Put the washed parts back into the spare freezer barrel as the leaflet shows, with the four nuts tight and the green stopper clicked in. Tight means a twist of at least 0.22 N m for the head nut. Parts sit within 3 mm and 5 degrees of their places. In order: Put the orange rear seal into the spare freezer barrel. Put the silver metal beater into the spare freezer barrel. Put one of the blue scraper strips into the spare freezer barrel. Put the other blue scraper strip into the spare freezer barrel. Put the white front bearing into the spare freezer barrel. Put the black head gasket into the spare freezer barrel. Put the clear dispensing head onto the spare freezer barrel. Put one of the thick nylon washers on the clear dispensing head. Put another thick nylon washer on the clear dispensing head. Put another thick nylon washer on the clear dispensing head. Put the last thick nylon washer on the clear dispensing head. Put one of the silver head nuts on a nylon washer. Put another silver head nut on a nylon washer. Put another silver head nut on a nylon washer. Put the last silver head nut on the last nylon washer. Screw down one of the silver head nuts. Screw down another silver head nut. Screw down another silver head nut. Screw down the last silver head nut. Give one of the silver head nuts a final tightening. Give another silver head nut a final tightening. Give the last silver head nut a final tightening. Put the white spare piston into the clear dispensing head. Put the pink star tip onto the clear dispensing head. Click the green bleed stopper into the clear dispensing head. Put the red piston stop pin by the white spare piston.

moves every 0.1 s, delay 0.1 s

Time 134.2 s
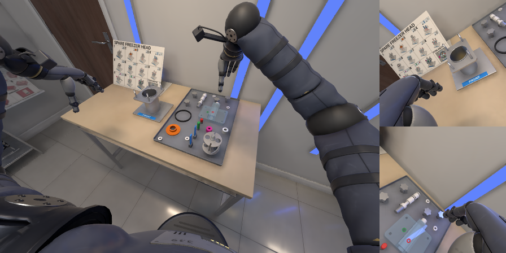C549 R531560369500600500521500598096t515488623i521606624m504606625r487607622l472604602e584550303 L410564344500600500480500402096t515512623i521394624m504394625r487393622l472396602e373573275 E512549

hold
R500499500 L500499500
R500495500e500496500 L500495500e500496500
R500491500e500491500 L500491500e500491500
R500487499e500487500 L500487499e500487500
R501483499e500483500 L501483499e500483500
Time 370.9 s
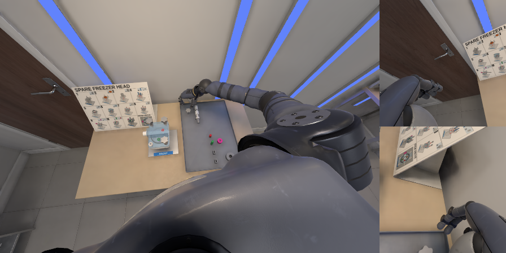C562 R497671382500600500407500538045t515516625i524577626m506577625r490540566l479539560e577594327 L359560261500600500549500413096t515512623i521394624m504394625r487393622l472396602e376569184 E471562

R502522502500495500500
R501510500
hold
hold
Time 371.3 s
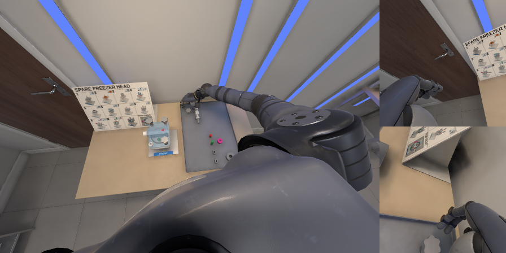C562 R498677383500600500406500534045t515516625i524577626m506577625r490540566l479539560e573596327 L359561261500600500549500413096t515512623i521394624m504394625r487393622l472396602e376569185 E471562

hold
R500508500
R500516500t500502500i500499500m500499500
R500517500t501507499i500497499m500497499r500500499l500500499
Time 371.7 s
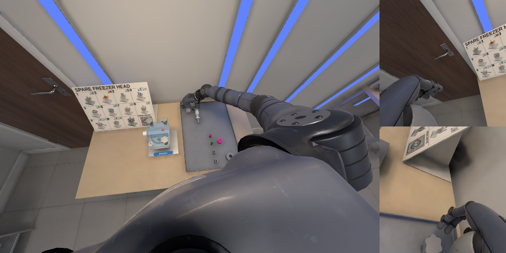C562 R498680383500600500406500534045t515517625i524577626m506577625r490540566l479539560e571598326 L359560261500600500549500413096t515512623i521394624m504394625r487393622l472396602e376569185 E471562

R500513500t500502500i500499500m500499500r500500499l500499500
R500508500501499500500t500506499i500497499m500497499l500500499
Rt500498500i500500501m500500501r500500501l500500501
Rr500500501
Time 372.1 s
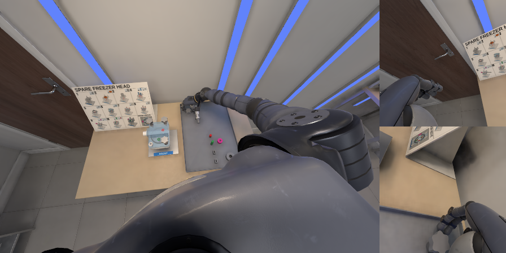C562 R498684383500600500406500533039t515520624i524575626m506575626r490540566l479539560e569600326 L359560261500600500549500413096t515512623i521394624m504394625r487393622l472396602e376569185 E471562

Rt500502500i500497500m500497500
Rt500510501i500488500m500488500
Rt500503500i500497499m500497499r500500499l500500499
Rt500501500i500498500m500498500
Rt500504499i500497499m500498499
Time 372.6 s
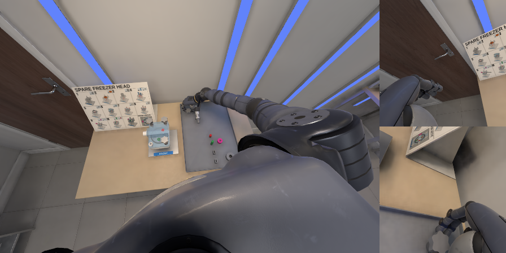C562 R498684383500600500406500533031t515524624i524570625m506570625r490540566l478539559e569600326 L359561261500600500549500413096t515512623i521394624m504394625r487393622l472396602e376569185 E471562

Rt500509498i499493499m500494499r500500498l501500499
Rt501514497i499491499m500492498r500500497l501500497
Rt501515496i499492498
Rr500500497
